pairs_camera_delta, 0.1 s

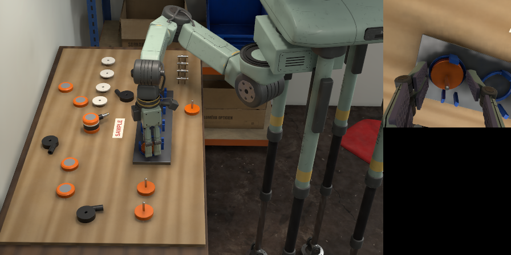R -123 46 1705, -2 79 61, -30 -59 75, 59. Base. Camera 1932, 2 -79 -61

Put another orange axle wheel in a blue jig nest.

position x=+0 y=-18 z=-17 rotation rx=+0.0 ry=+0.0 rz=+0.1 | base forward=+0 left=+0 turn_left=+0.0
